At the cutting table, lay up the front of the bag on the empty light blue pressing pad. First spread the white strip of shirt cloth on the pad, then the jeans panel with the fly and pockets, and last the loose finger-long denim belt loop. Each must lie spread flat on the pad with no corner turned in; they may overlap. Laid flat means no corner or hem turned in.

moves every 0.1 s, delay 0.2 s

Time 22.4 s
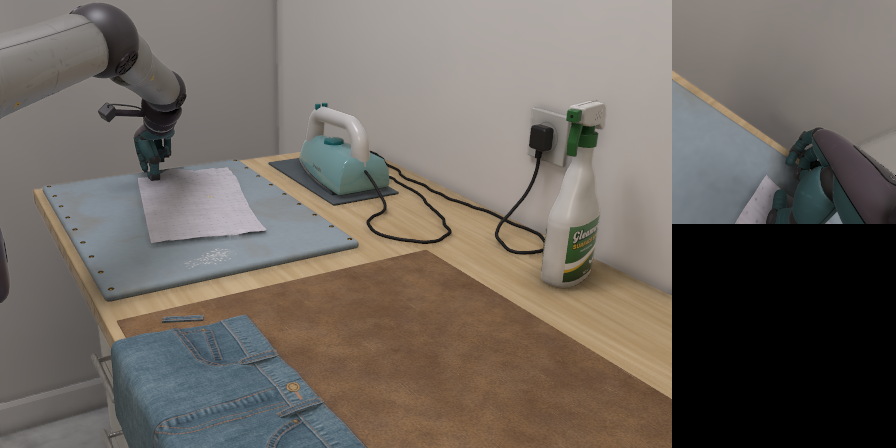C522 R406620607498600504453496588019t516523607i517571607m506544574r490540566l479539559e424535500

hold
R497501497
Rt501500501
R499501497
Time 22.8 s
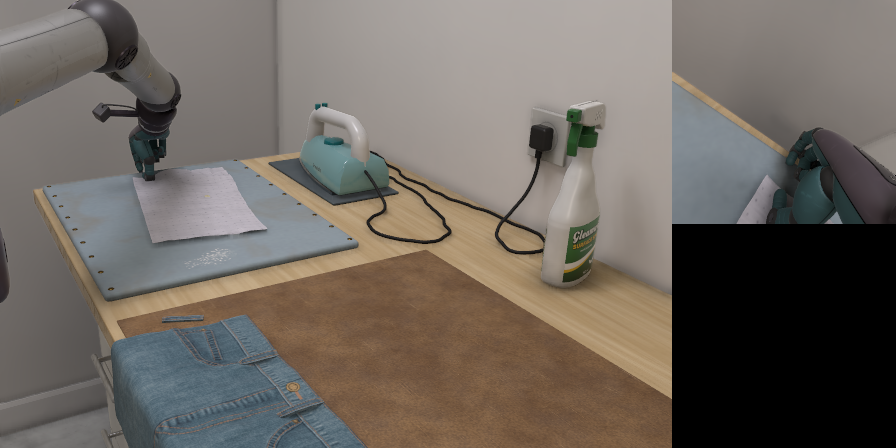C522 R404620606498600504453495588019t517523607i517571607m506544574r490540566l479539559e423534500

hold
R500499499
R500495498t501500500
R499490498
R499484497
R500480498
R500484498t499500499
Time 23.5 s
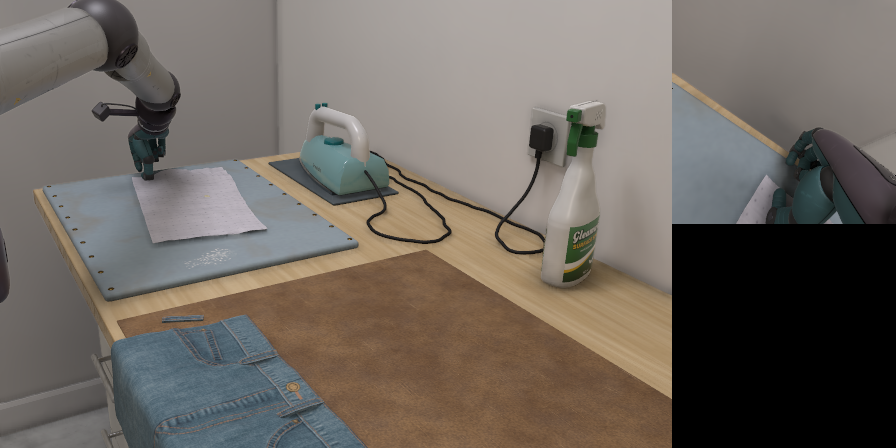C522 R404618606498600504453496588018t517524607i517571607m506544574r490540566l479539559e424532499

R500490498
hold
hold
hold
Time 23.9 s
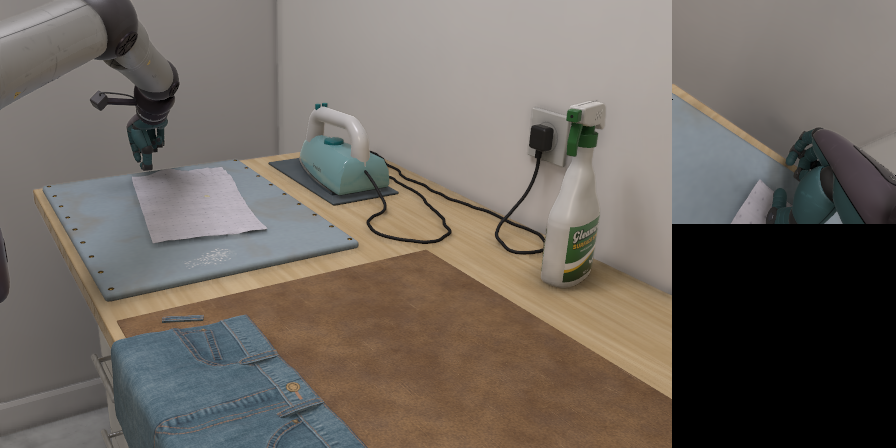C522 R404614606498600504453495588018t517524606i517571607m506544574r490540566l479539559e424529499

R507499501
R515500505
R525502509501500501500
R531504511
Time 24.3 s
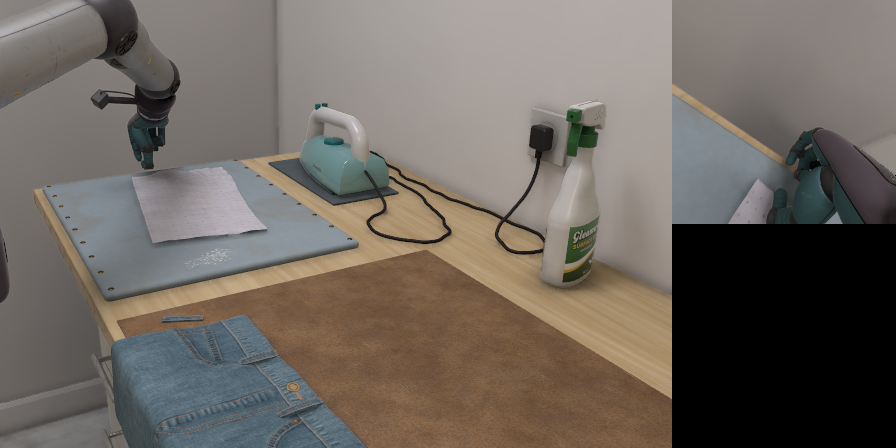C522 R406614606498600504453495588018t517524606i517571607m506544574r490540566l479539559e424530499

R527510509
R519516505
R509517501
R503513500
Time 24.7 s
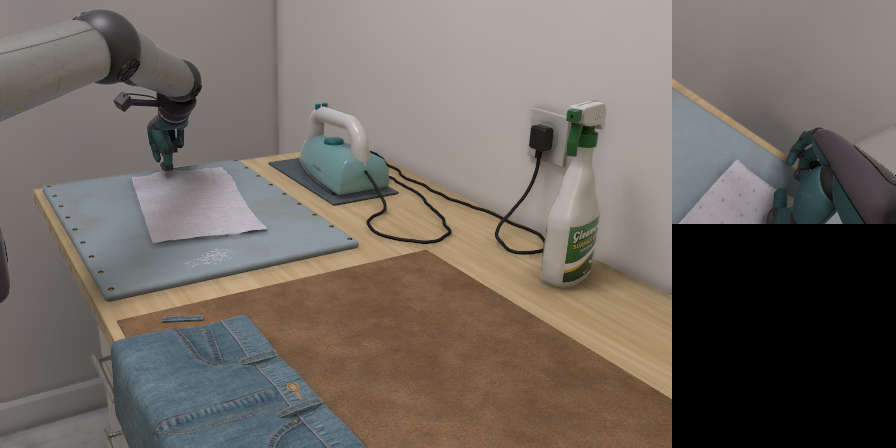C522 R415617610497600505453494588018t517524606i517571607m506544574r490540566l479539559e423540500

R501507499
hold
hold
Rt500499501
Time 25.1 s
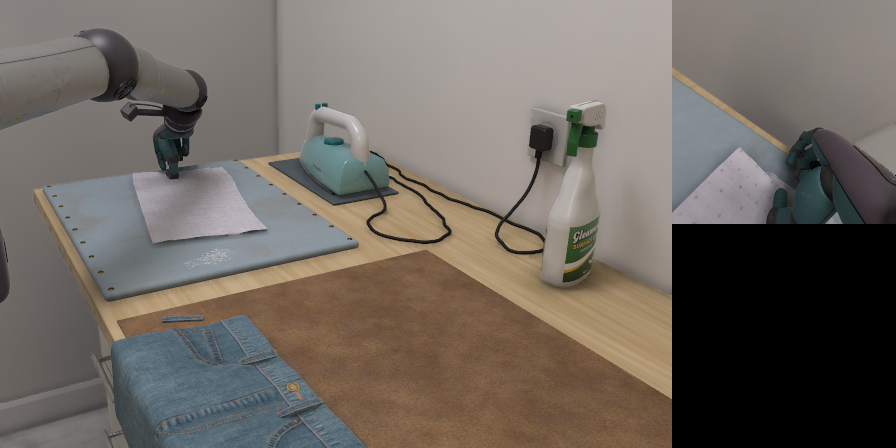C522 R416620610497600505453494588018t517524606i517571607m506544574r490540566l479539559e422544501

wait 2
R500493498t500496501i500503500
R500484496t500495501
R502471488t500495501
R505461476t500499500
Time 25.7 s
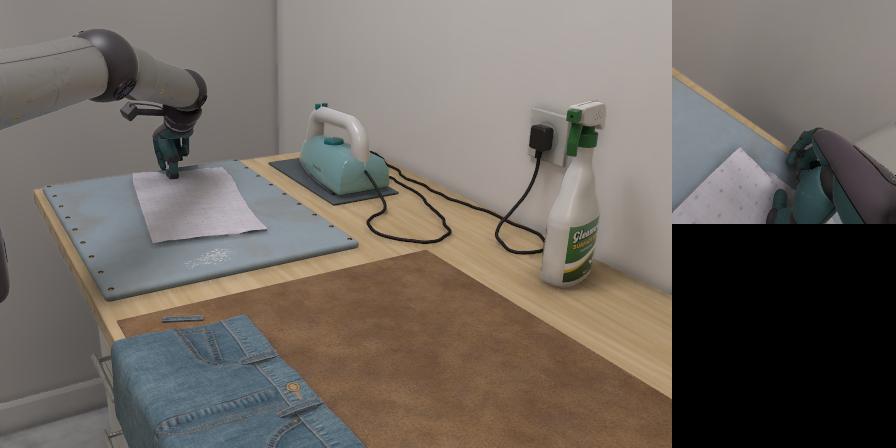C522 R416619610497600505453495588022t517520606i517573607m506544574r490540566l479539559e423543501

R509463459500502500500t500501500
R512471445499503500500
R514482434498505500500
R514491430498505500500
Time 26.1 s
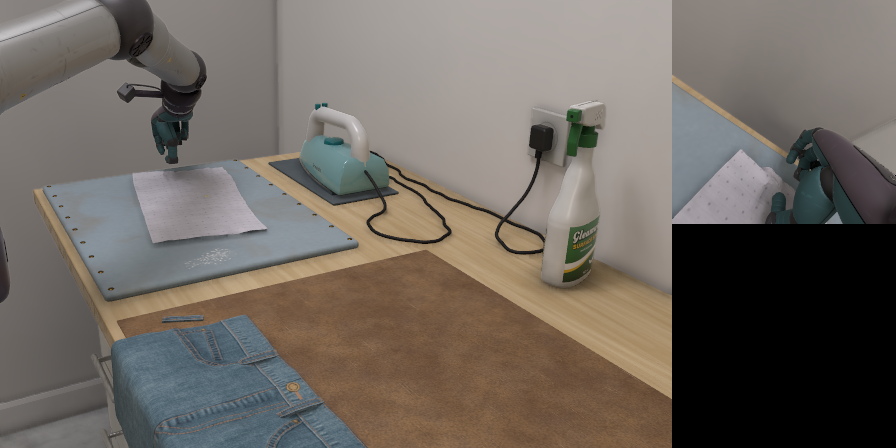C522 R418608600498600505455494589024t517520607i517574607m506544574r490540566l479539559e433523493

R514496428498506500500
R515499428498506500500
R515499428498506500500
R515500429498506500500
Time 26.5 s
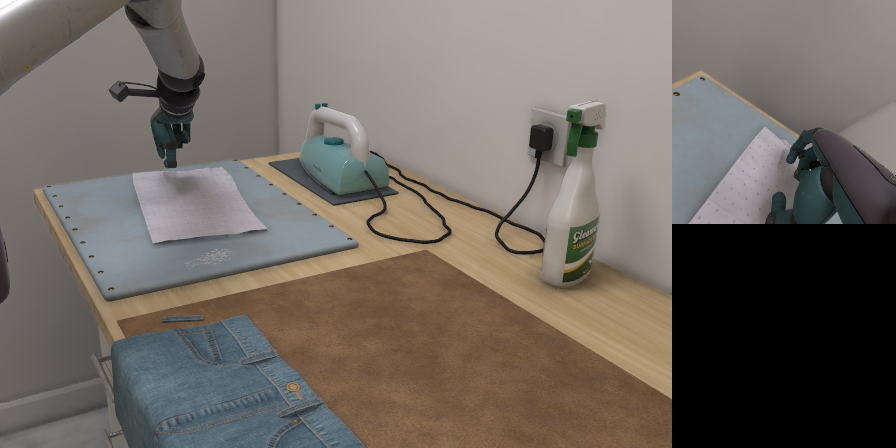C522 R423605578498600504461496592024t517520607i517574607m506544574r490540566l479539559e443506478

R515499429498505500500
R515499429498505500500
R515499429498506500500
R515500430498506499500
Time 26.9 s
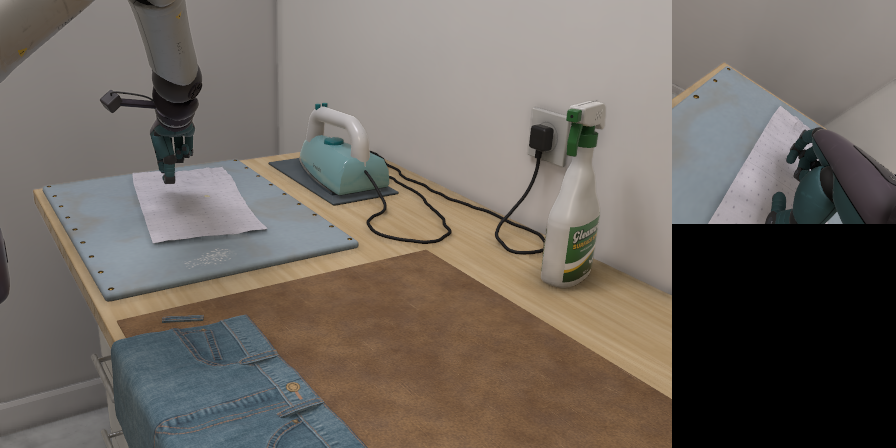C522 R428605555499600502467497594024t517520607i517574607m506544574r490540566l479539559e449495463

R515499430498506499500
R515499430498506499500
R515499430498506500500
R515500430498506500500
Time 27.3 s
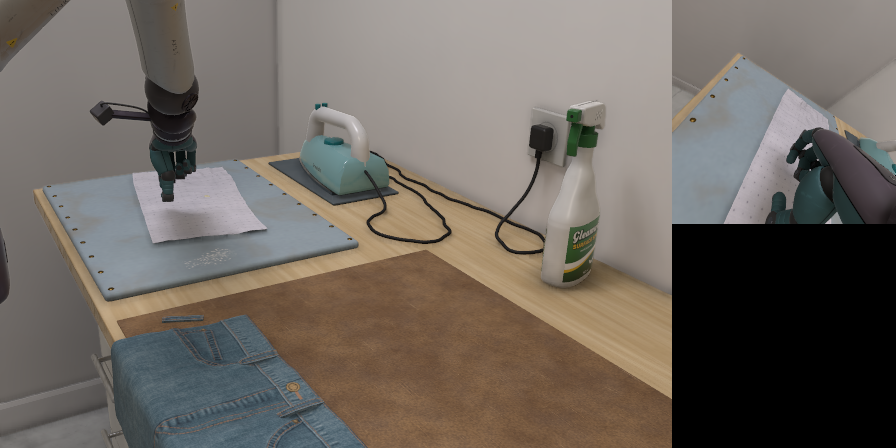C522 R434605532500600501474499597024t517520607i517574607m506544574r490540566l479539559e452488447

R515500430498506500500
R516500430498506500500
R515499430498506500500
R515499430498506500500
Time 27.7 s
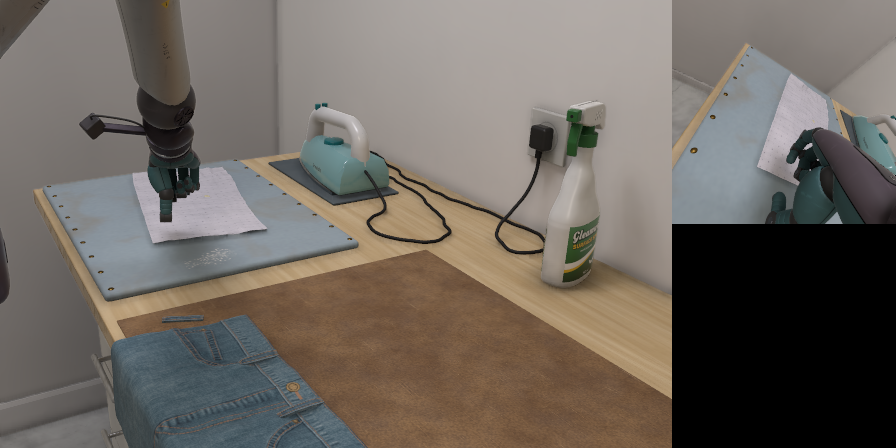C522 R439605509500600499481501598024t517520607i517574607m506544574r490540566l479539559e454485428

R515500430498506500500
R516502431498506499500
R517506431498506499500
R517510433498506500500
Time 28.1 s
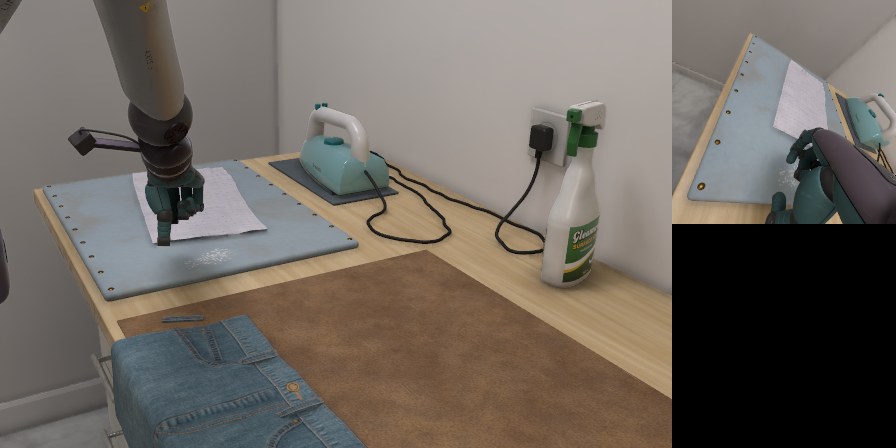C522 R444605486500600497488503599024t517520607i517574607m506544574r490540566l479539559e452483406

R518516438498505500500
R518520446
R515520459499502500500
R511518471
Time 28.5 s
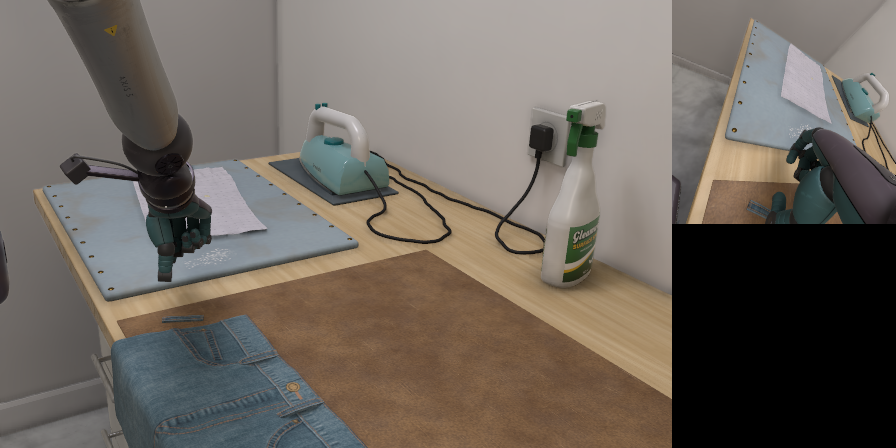C522 R450610466500600496494504600024t517520607i517574607m506544574r490540566l479539559e449488387

R507512484
hold
hold
hold
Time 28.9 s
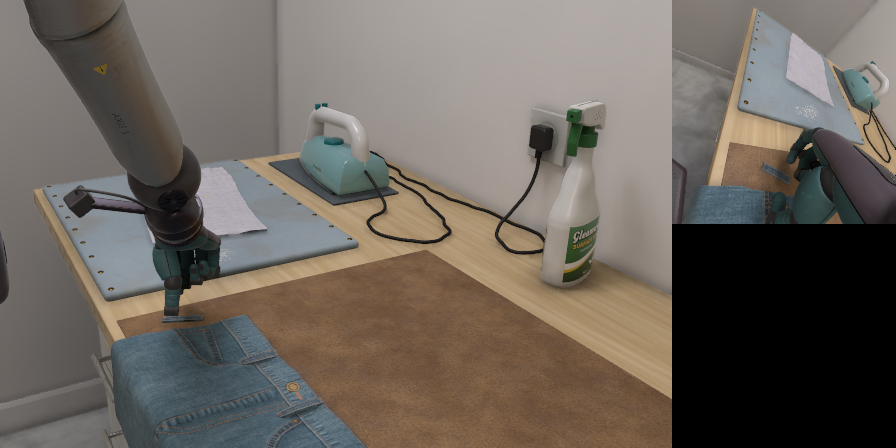C522 R453614458500600495494505600024t517520607i517574607m506544574r490540566l479539559e449492380

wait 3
R499500501
hold
R499500501
hold
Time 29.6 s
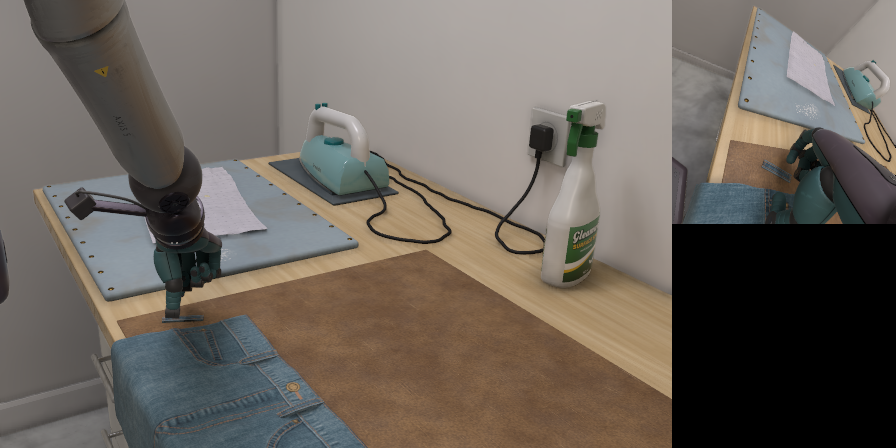C522 R453615458500600495494505600024t517520607i517574607m506544574r490540566l479539559e449492380

hold
R500505497
R502511494499501499500
R503517493
R502518494
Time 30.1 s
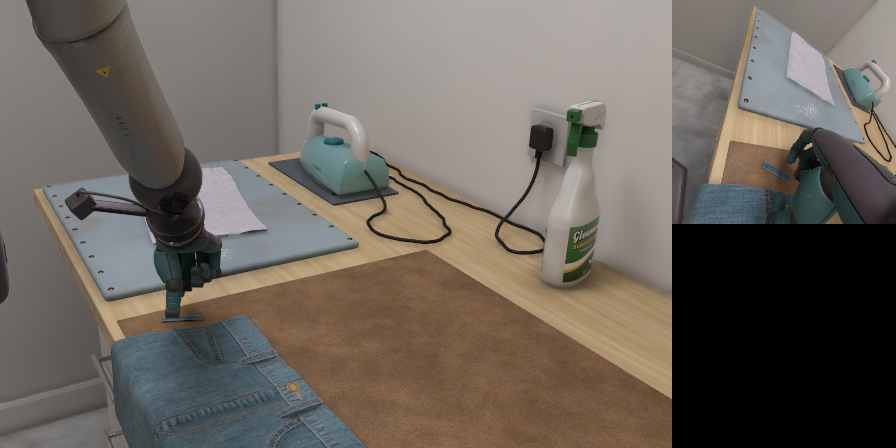C522 R453615458500600495494505600024t517520607i517574607m506544574r490540566l479539559e450493380

R501515496
R500511498
hold
hold
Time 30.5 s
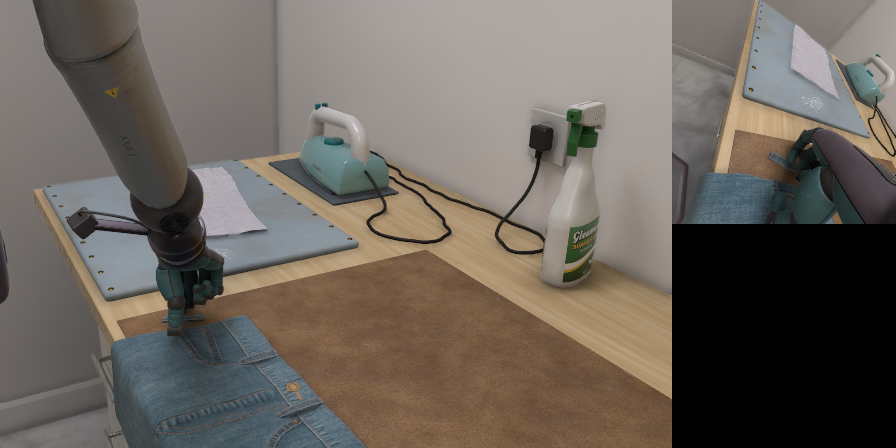C522 R454621456500600494495506600024t517520607i517574607m506544574r490540566l479539559e453497380

hold
hold
hold
Ri499500501
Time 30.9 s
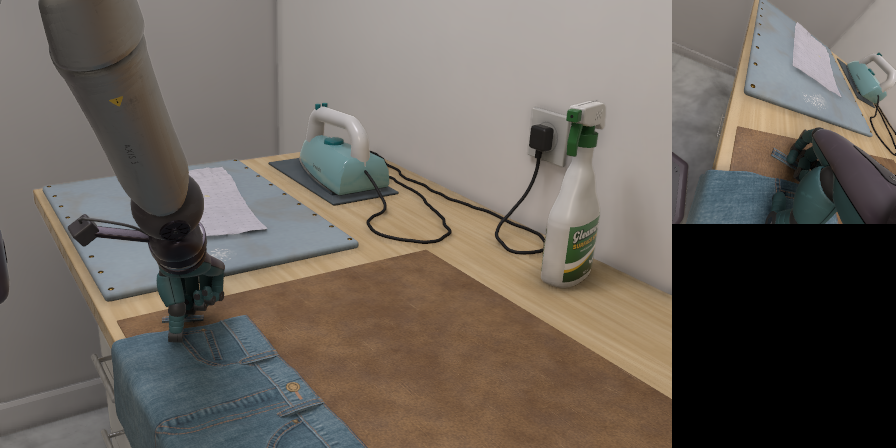C522 R454622456501600494495506600023t517520607i517573607m506544574r490540566l479539559e453497380

hold
R500500500
R505500503
R511500507
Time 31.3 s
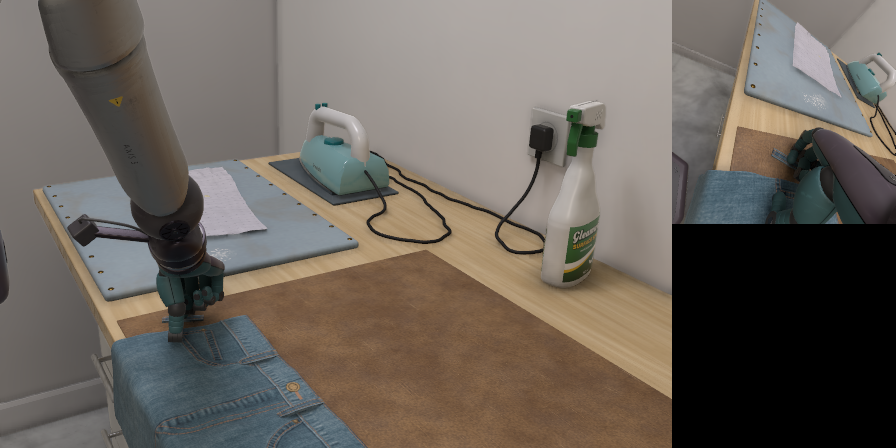C522 R454622456501600494495506600023t517520607i516573607m506544574r490540566l479539559e453497380

R521500514
R530501520
R538501526
R544501529
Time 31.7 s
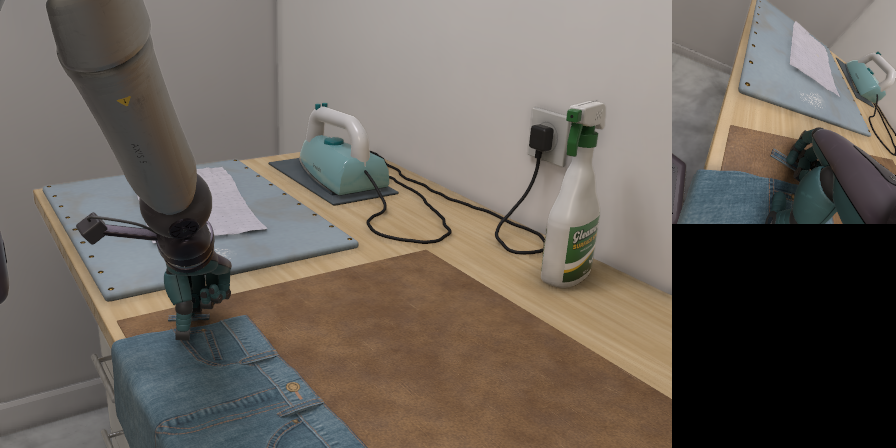C522 R459622459501600494495506600023t517520607i517573608m506544574r490540566l479539559e456498383

R548501531i499502501
R550501531
R551501530500501500500i499503501
R552501529
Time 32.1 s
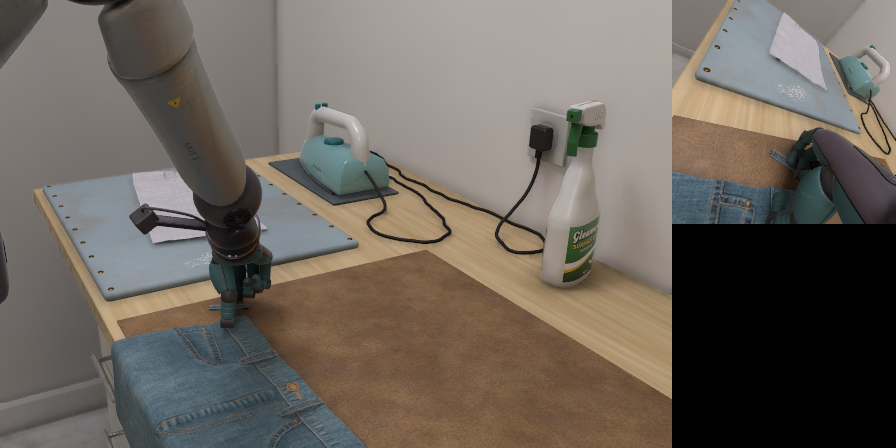C522 R473622468500600494495506600022t517520607i517572607m506544574r490540566l479539559e462503390

R553501527
R553501525500501500500i499503502
R554501523
R554501522500502499500
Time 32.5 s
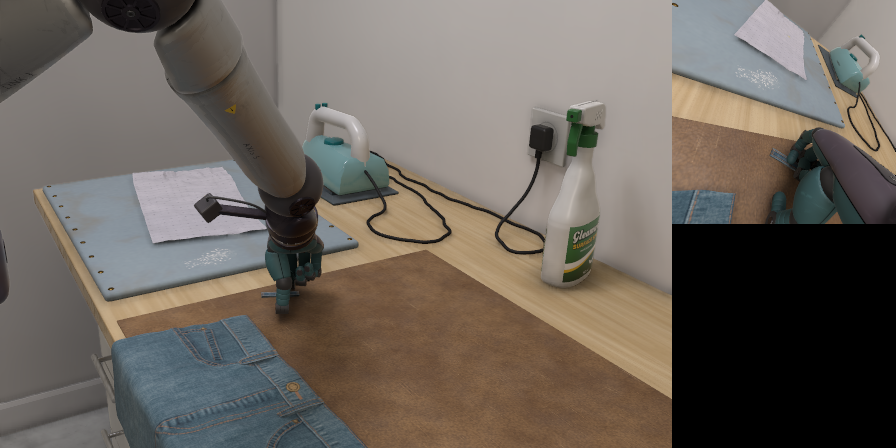C522 R490622478500600494496506600023t517520607i517573607m506544574r490540566l479539559e467509396

R555501522
R555501522500502499500
R555501522
R554501522500501500500
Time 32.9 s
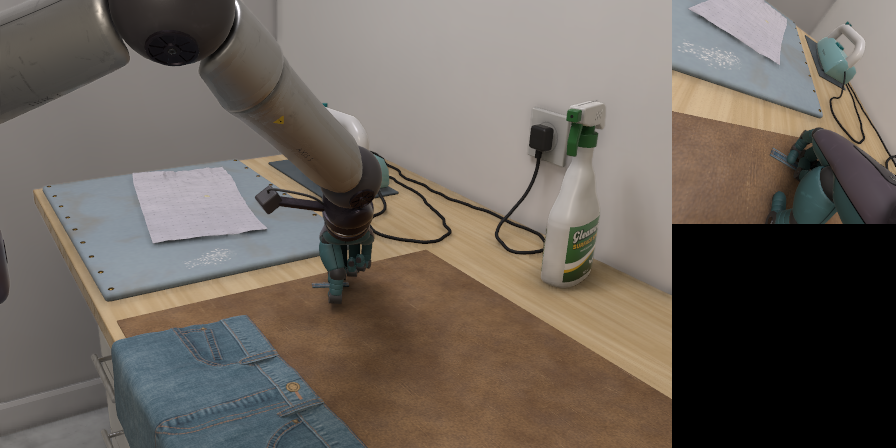C522 R508622485500600495497505600023t517520607i516573607m506544574r490540566l479539559e472517404

R551501521500501500500
R547501519
R538501515
R528501511
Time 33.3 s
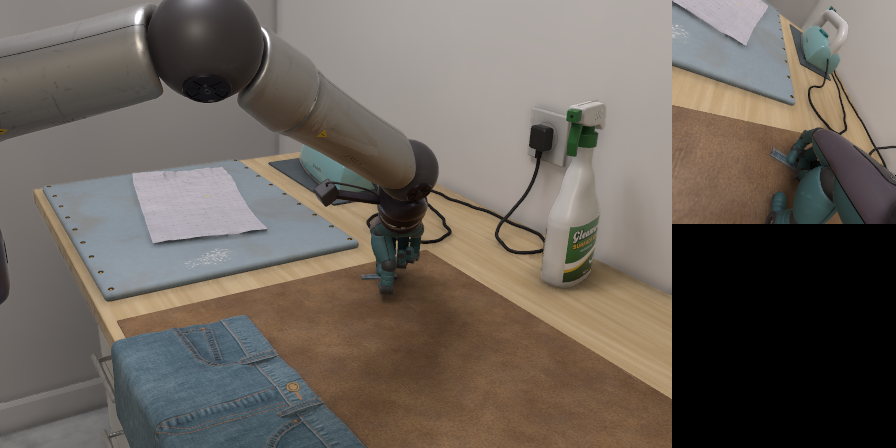C522 R525622493500600495498505600023t517520607i516574608m506544574r490540566l479539559e476527414

R516501506
R508501502
hold
hold
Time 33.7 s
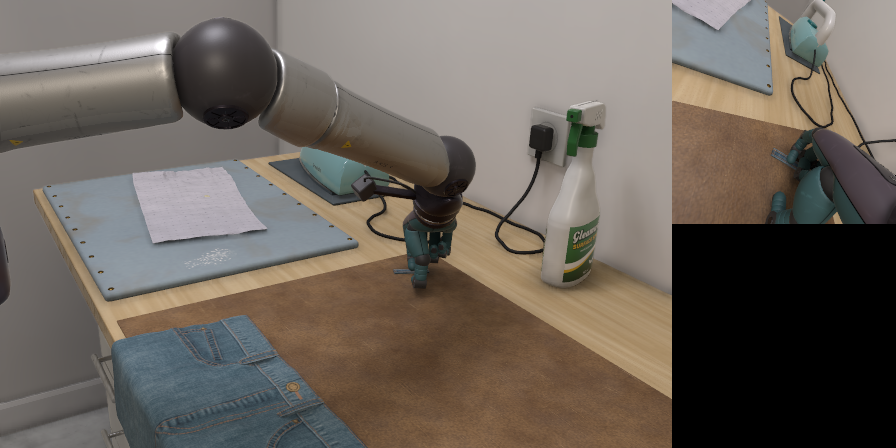C522 R535622496500600495498505600023t517520607i516574608m506544574r490540566l479539559e477532420

R499502499500501500500
hold
hold
Ri500501501
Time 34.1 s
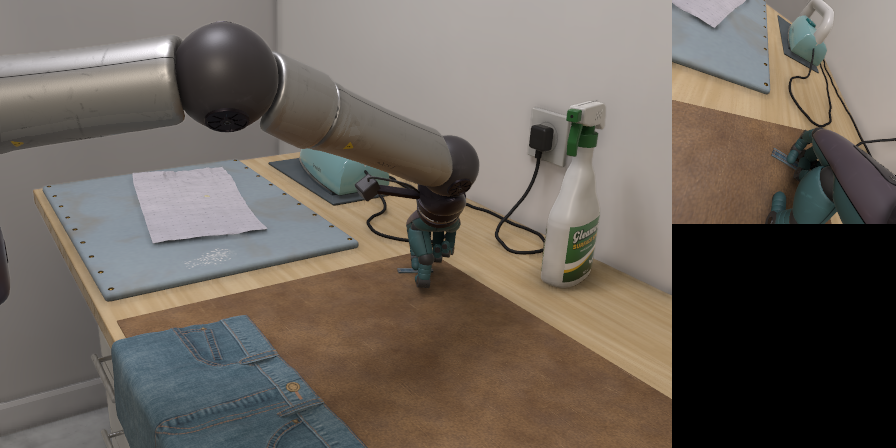C522 R535622497500600496499504600023t517520607i516574608m506544574r490540566l479539559e477532420

R499496499
R498490498
R492481495
R480473488500498500500i500499499
R466470481500496500500
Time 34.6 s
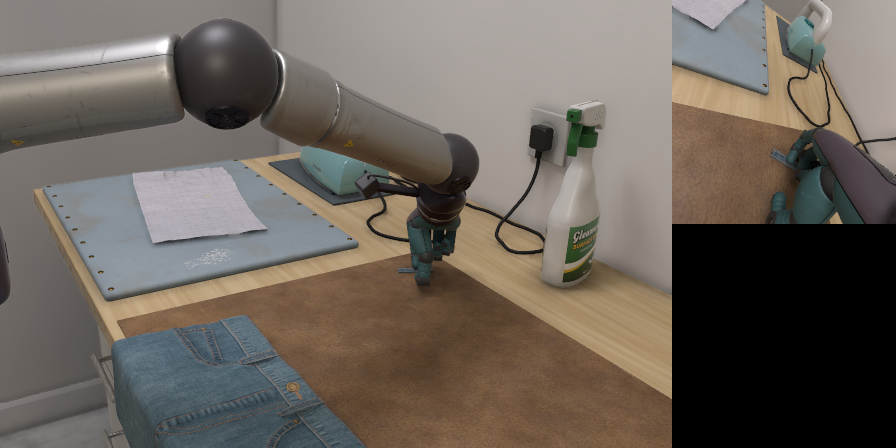C522 R535620496500600495499505600024t517520607i516575609m506544574r490540566l479539559e477530419

R453475474500494500500
R443483469501493500500
R438490467501492500500
R437494466501491500500
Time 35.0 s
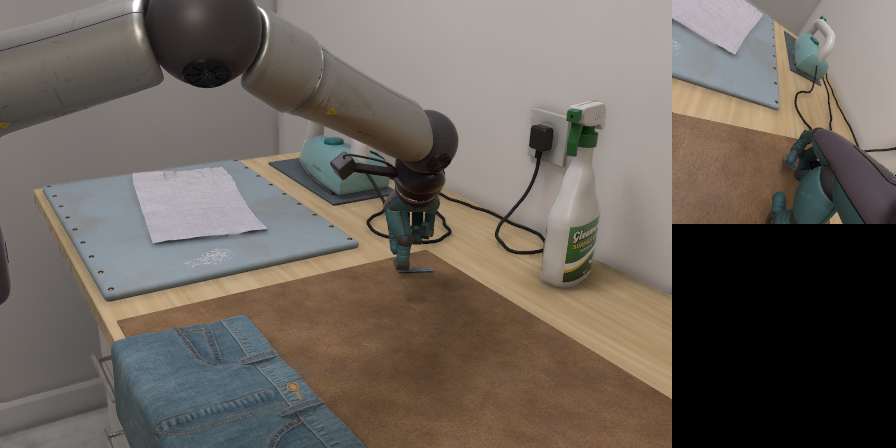C522 R522612489500600496494504600024t517520607i516574608m506544574r490540566l479539559e473517408

R437496466501491500500
R437497465501491501500
R436498465502491501500
R437501464501491501500
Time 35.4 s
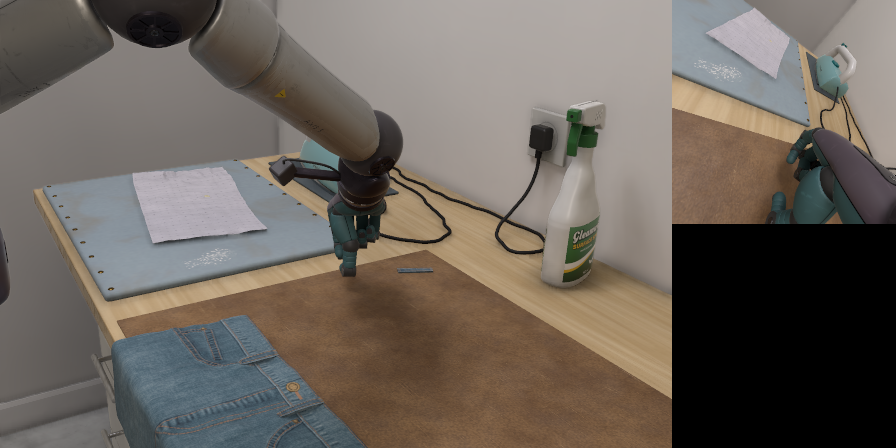C522 R501610478501600497484503599023t517520607i516574608m506544574r490540566l479539559e466508394

R437504464501491501500
R440507465501491501500
R444510466501493501500
R453512470501495500500
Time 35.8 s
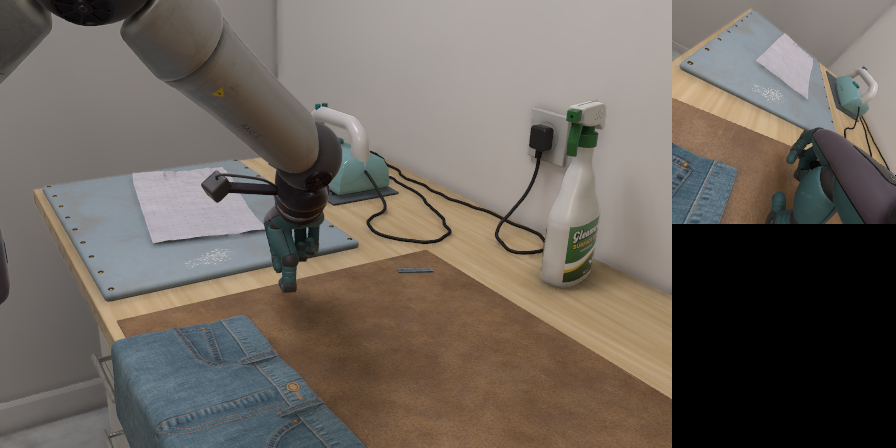C522 R481611466501600499474501597023t517520607i516574608m506544574r490540566l479539559e458503381

R463511476
R476509484
R487505491
hold
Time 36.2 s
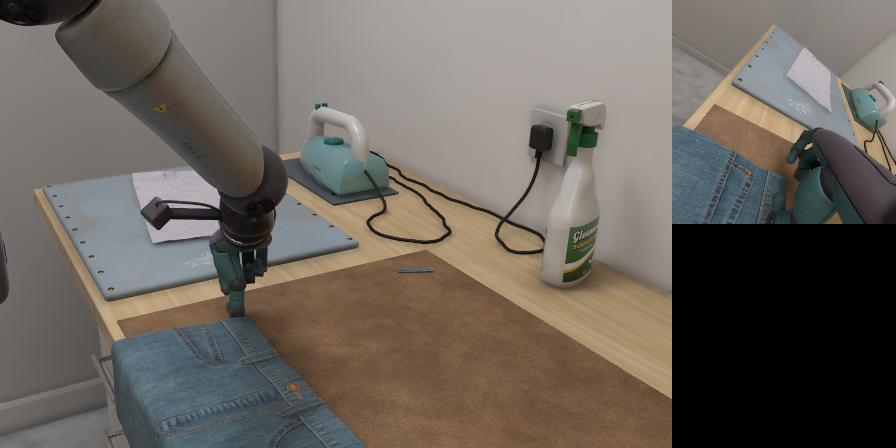C522 R468615458501600500470500595023t517520607i516574608m506544574r490540566l479539559e453503374

R497501499
hold
hold
R501505504500498500500
R503510509500497501500
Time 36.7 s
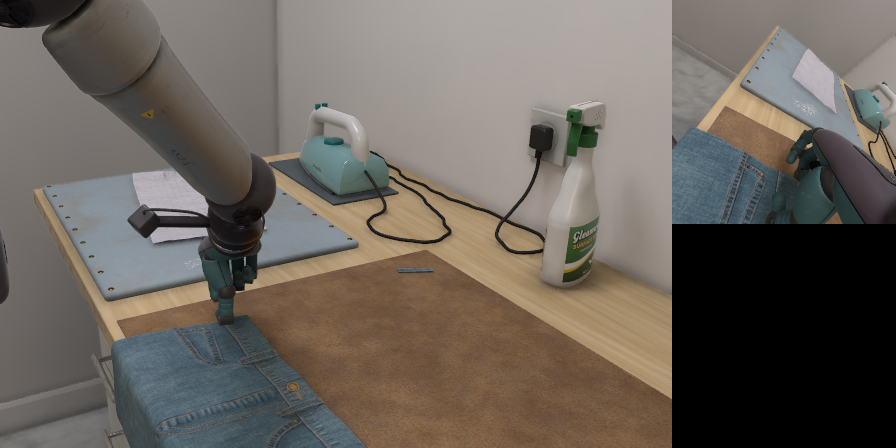C522 R467615457501600500470501595023t517520607i516574608m506544574r490540566l479539559e452503373

R504516511500497501500
R503518510500497501500
R501516506
R501512502
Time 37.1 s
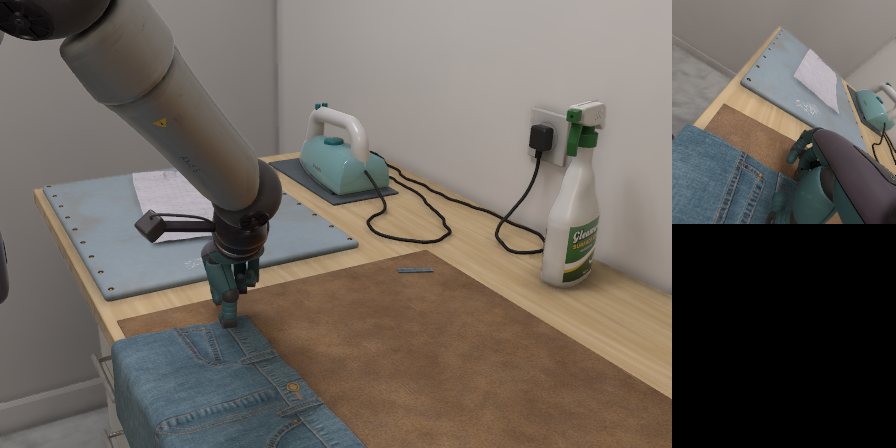C522 R468619459500600500467500595023t517520607i516574608m506544574r490540566l479539559e457507376

hold
hold
R499501500
hold
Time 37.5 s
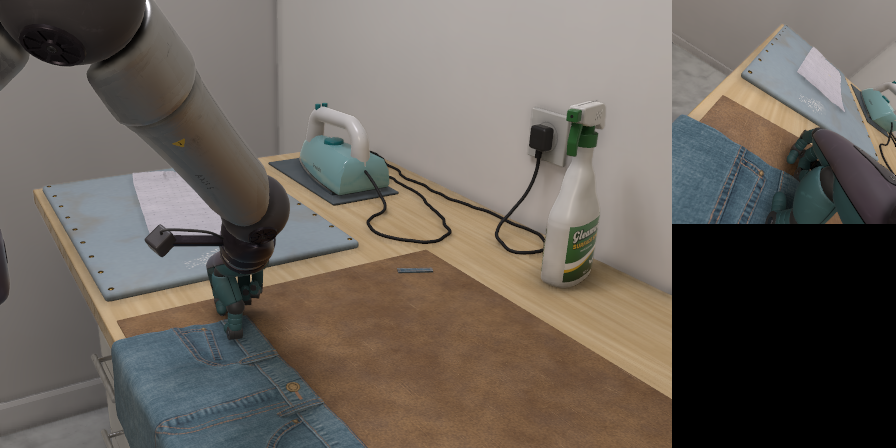C522 R468622460499600500466500594023t517520606i516574607m506544574r490540566l479539559e459510376

hold
Rt500504500i500495500
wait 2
R499500500t500504500i500495500
hold
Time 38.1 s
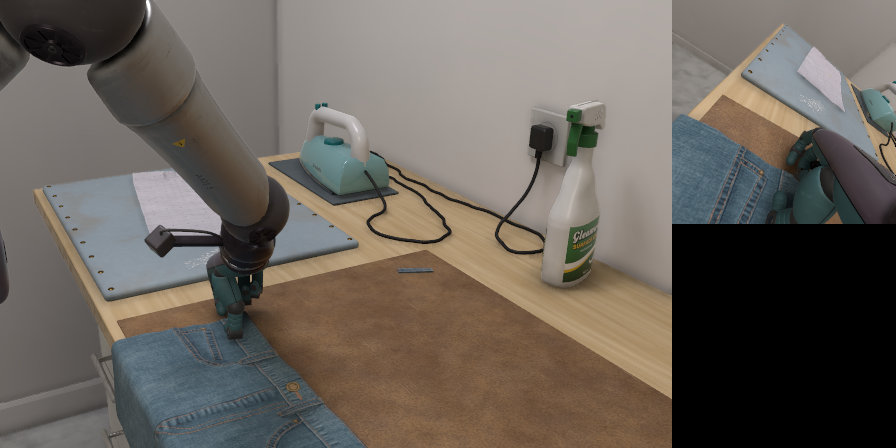C522 R468623460499600500466500594019t517522606i517569607m506544574r490540566l479539559e459510377

Ri500495500
Rt501503500i501495500
Rt501503500
Rt501504500i501495500
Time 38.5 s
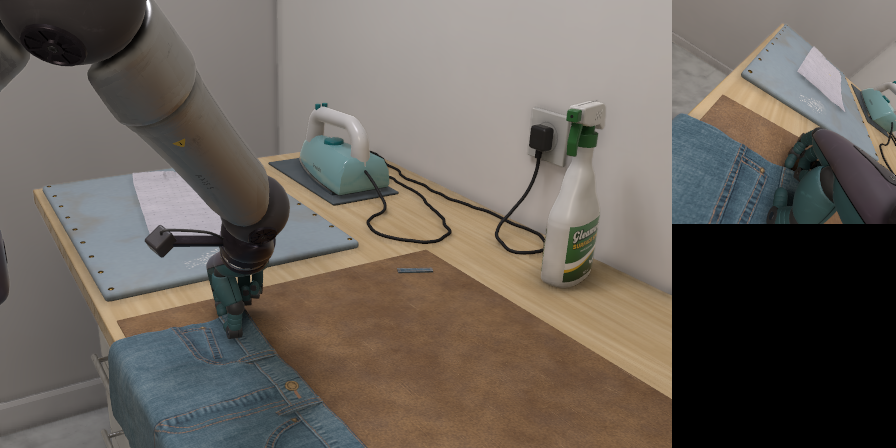C522 R468623460499600500466500594014t517525606i518564607m507544574r490540566l479539559e459510377

Rt500504500i500495500
Rt500504500
Rt500504500i500495500
R499501500t500504500i501495500
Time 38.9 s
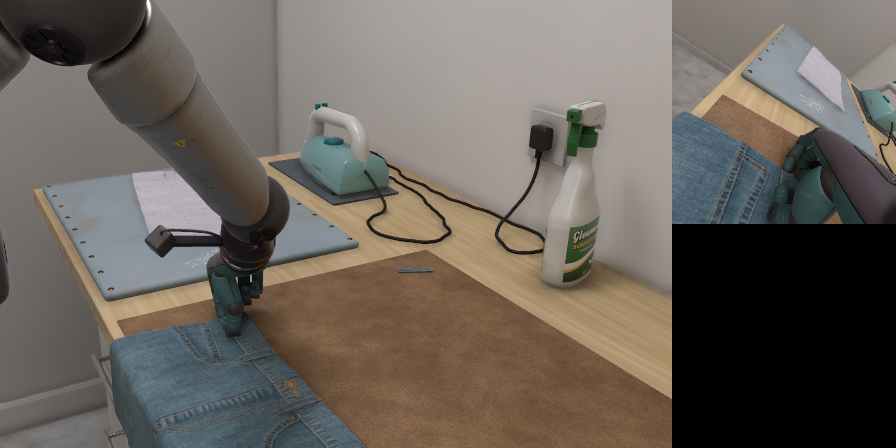C522 R468623460499600500466500594007t518529606i518559608m507544574r490540566l479539559e459510377

Rt500504500
Rt500504500i501495500
R499500499t500504500
Rt500504500i500496499
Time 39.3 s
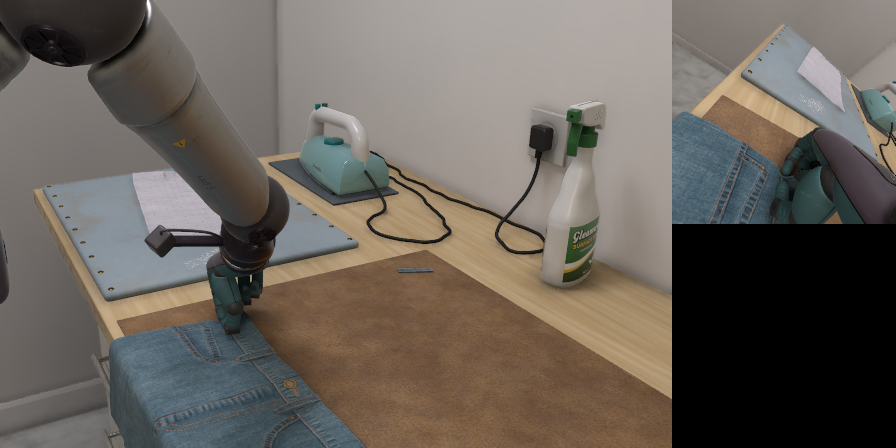C522 R468623460499600500466500594001t517533606i519554608m507544574r490540566l479539559e459510377

R499501499t500504500i500496499
Rt500504500i500496499
Rt501500500i500499500
Rt501503498i501497498m500500499r500500499l500501499
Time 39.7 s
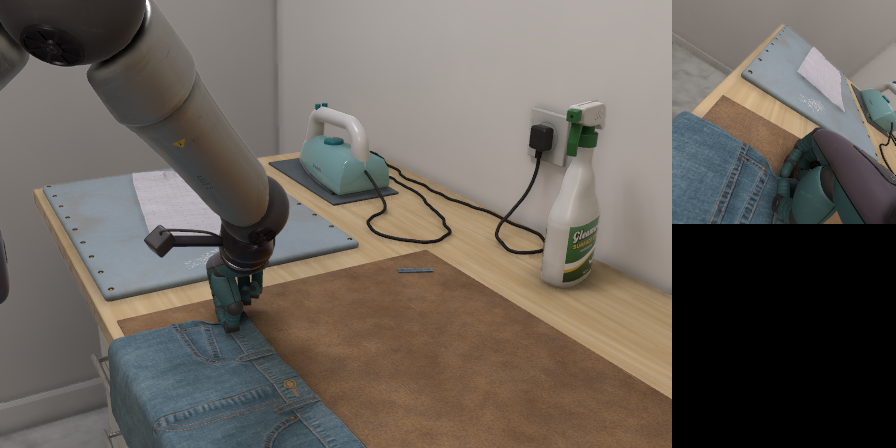C522 R468623460499600500466500594000t517536606i519551608m507544574r490540566l479539559e459510376

Rt501504498i501495497m500500497r500500497l500500497
R499500500
Rm500500497r500500497l501500497
Rm500500497r500500497
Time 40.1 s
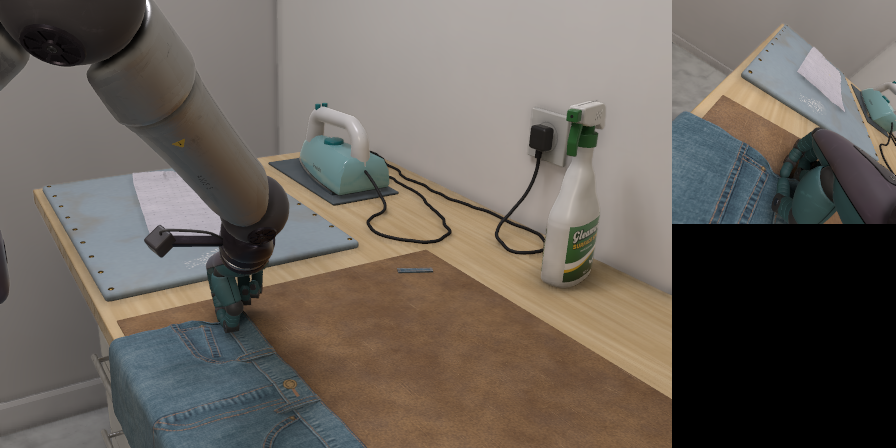C522 R468623460499600500466500594000t518536606i519551608m507544572r490540564l479539557e459510376

Rm500500497l501501498
Rm500500497r500500497l500500498
Rm500500497l500501498
R499499500m500500497r500501498
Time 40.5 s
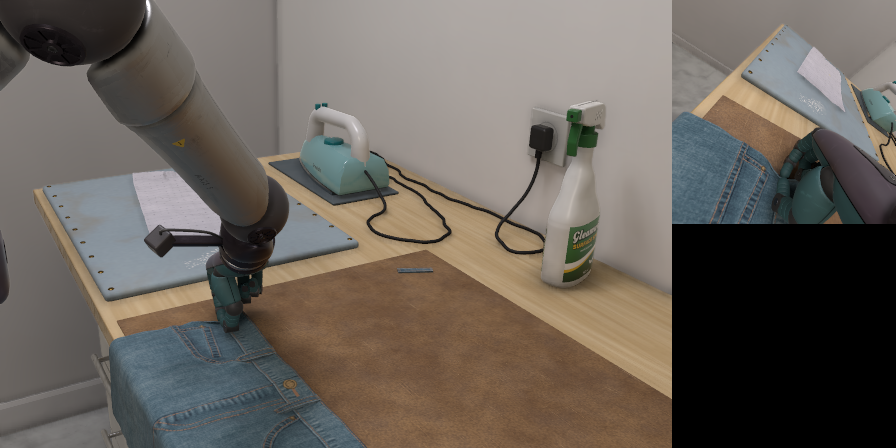C522 R468623460499600500466500594000t518536606i519551608m507544568r490540561l479540555e459510377

R500494500m500501498l500501499
R501489502r499501499l500501499
R503483508r499501499
R506480513
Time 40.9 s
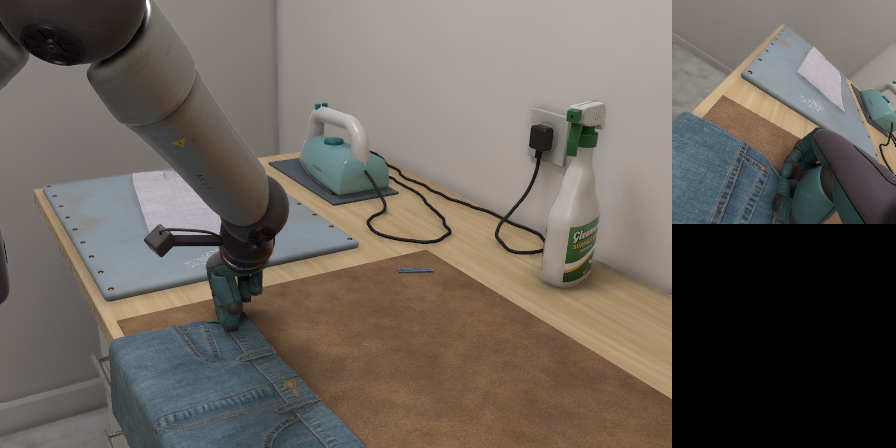C522 R468622460499600500466500594000t518536606i519550608m507544565r491541559l479541553e458509376

R507481516r500501499
R507484514
R504490510
hold
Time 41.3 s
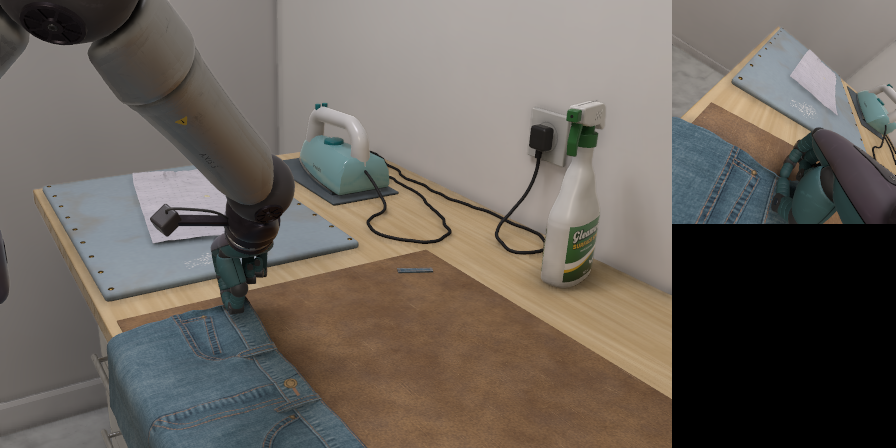C522 R470616464499600500466500594000t518536606i519550608m507545565r490542558l479541552e458505379

hold
hold
hold
hold
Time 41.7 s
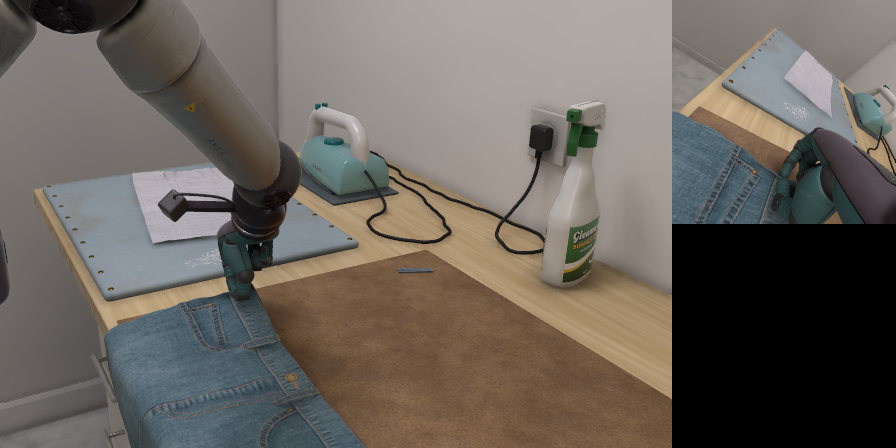C522 R471614466499600500466500594000t518536606i519550608m507545565r490542557l479541552e458505380

hold
R501496505
R503492511
R505486521t500505498
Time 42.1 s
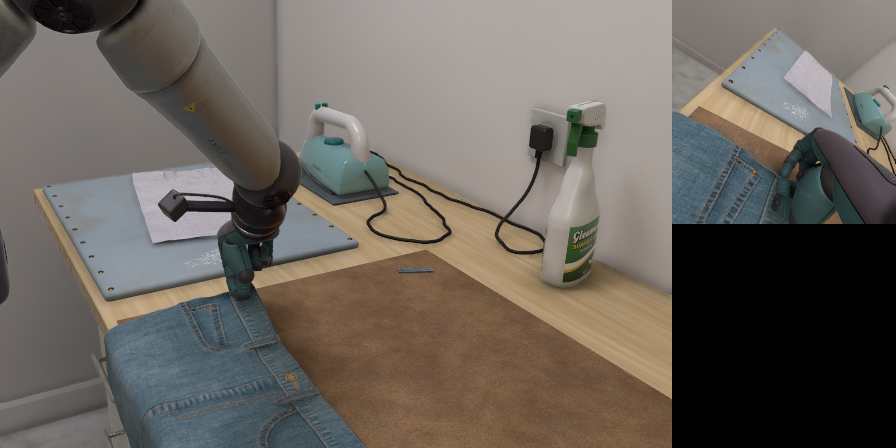C522 R471614466499600500466500594000t518536606i519550608m507545565r490542557l479541552e458505380

R506482530
R506477540
R504474547
R500472551501499499500
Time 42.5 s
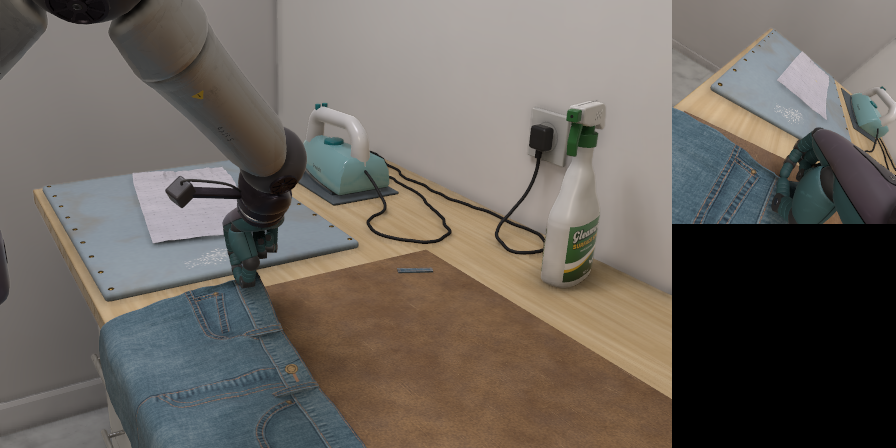C522 R473610473499600500466500594000t518536606i519550608m507545565r490542557l479541552e460502387

R496472553
R490473554501499499500
R486475554501499499500
R480478553
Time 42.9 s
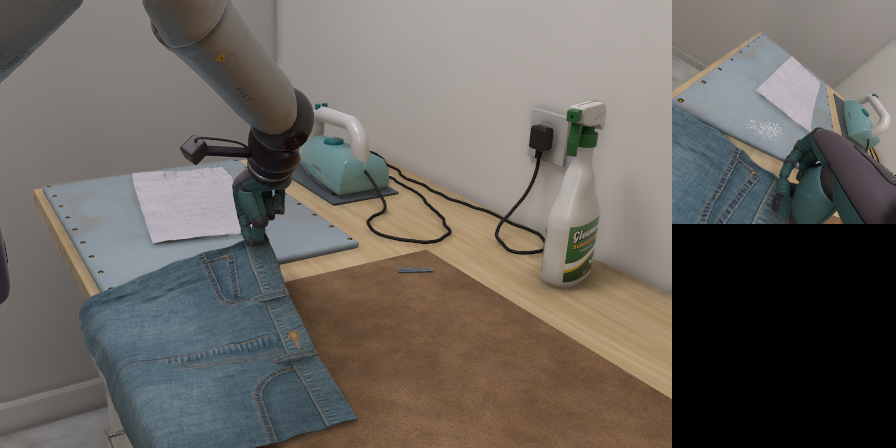C522 R474601490500600500465500594000t518536606i519550608m507545565r490542557l479541552e462498399

R476480552501499499500
R473483552
R472485552501498499500
R471487552
